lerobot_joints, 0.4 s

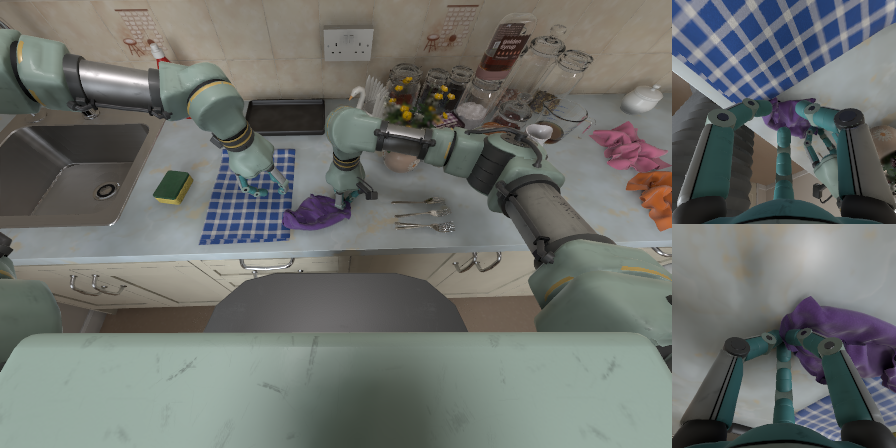R joints 70 15 -85 90 106 -109 10, 489 -23 925, 0 0 -100, -17 99 0, 3, tips 0 -10 147, 9 5 146, -8 4 147. L joints 105 39 -118 115 -108 68 54, 465 151 1020, 8 -17 -98, 100 0 8, 33, tips 0 24 147, 21 -12 147, -21 -12 146. Torso joints 466. Base. Head 0 60. Camera 93 1 1485, 50 0 -87, 0 -100 0
{"right_j1.pos": 70.3, "right_j2.pos": 15.2, "right_j3.pos": -84.6, "right_j4.pos": 90.3, "right_j5.pos": 105.9, "right_j6.pos": -109.2, "right_j7.pos": 9.7, "right_grip.pos": 2, "right_thumb_x.pos": 0.0, "right_thumb_y.pos": -9.6, "right_thumb_z.pos": 146.8, "right_index_x.pos": 9.0, "right_index_y.pos": 5.1, "right_index_z.pos": 146.4, "right_middle_x.pos": -7.9, "right_middle_y.pos": 4.3, "right_middle_z.pos": 146.9, "left_j1.pos": 104.6, "left_j2.pos": 39.5, "left_j3.pos": -117.6, "left_j4.pos": 114.9, "left_j5.pos": -107.7, "left_j6.pos": 68.3, "left_j7.pos": 53.8, "left_grip.pos": 23, "left_thumb_x.pos": 0.0, "left_thumb_y.pos": 23.9, "left_thumb_z.pos": 146.5, "left_index_x.pos": 21.1, "left_index_y.pos": -12.1, "left_index_z.pos": 146.6, "left_middle_x.pos": -21.3, "left_middle_y.pos": -12.4, "left_middle_z.pos": 146.3, "t1.pos": 465.9, "forward.pos": 0.0, "left.pos": 0.0, "turn_left.pos": 0.0, "pan.pos": -0.1, "tilt.pos": 59.9}

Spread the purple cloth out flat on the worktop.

{"right_j1.pos": 70.0, "right_j2.pos": 15.2, "right_j3.pos": -84.6, "right_j4.pos": 90.0, "right_j5.pos": 105.7, "right_j6.pos": -109.0, "right_j7.pos": 9.4, "right_grip.pos": 0, "right_thumb_x.pos": 0.0, "right_thumb_y.pos": -1.2, "right_thumb_z.pos": 146.6, "right_index_x.pos": 7.6, "right_index_y.pos": 3.9, "right_index_z.pos": 146.2, "right_middle_x.pos": 0.0, "right_middle_y.pos": 0.3, "right_middle_z.pos": 146.7, "left_j1.pos": 104.6, "left_j2.pos": 39.5, "left_j3.pos": -117.6, "left_j4.pos": 114.9, "left_j5.pos": -107.6, "left_j6.pos": 68.3, "left_j7.pos": 53.7, "left_grip.pos": 23, "left_thumb_x.pos": 0.0, "left_thumb_y.pos": 24.0, "left_thumb_z.pos": 146.5, "left_index_x.pos": 21.4, "left_index_y.pos": -11.8, "left_index_z.pos": 146.6, "left_middle_x.pos": -21.3, "left_middle_y.pos": -12.5, "left_middle_z.pos": 146.2, "t1.pos": 465.8, "forward.pos": -0.1, "left.pos": 0.0, "turn_left.pos": 0.0, "pan.pos": -0.1, "tilt.pos": 59.9}
